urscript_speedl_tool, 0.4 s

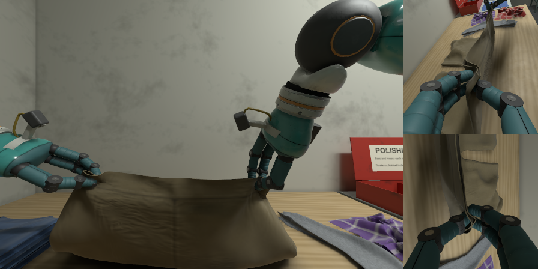R 113 91 284, -16 85 50, 4 -50 86, 0, tips 0 -6 146, 12 4 146, -12 5 148. L -223 89 286, 82 48 31, 19 28 -94, 0, tips 0 5 146, 12 -4 146, -12 -6 148. Base. Head 0 0. Camera 1110, 0 0 100, 100 0 0

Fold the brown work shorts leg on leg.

speedl(in_tool([0.000, -0.011, 0.003, 0.00, 0.00, 0.00]), a=5) # right
rq_move(255) # right
set_thumb([0.000, 0.000, 0.000]) # right
set_index([0.000, 0.000, 0.000]) # right
set_middle([0.000, 0.000, 0.000]) # right
speedl(in_tool([-0.006, 0.009, 0.003, 0.00, 0.00, 0.01]), a=5) # left
rq_move(255) # left
set_thumb([0.000, 0.000, 0.000]) # left
set_index([0.000, 0.000, 0.000]) # left
set_middle([0.000, 0.000, 0.000]) # left
set_base([0.000, 0.000, 0.000])
set_head([0.00, 0.00])
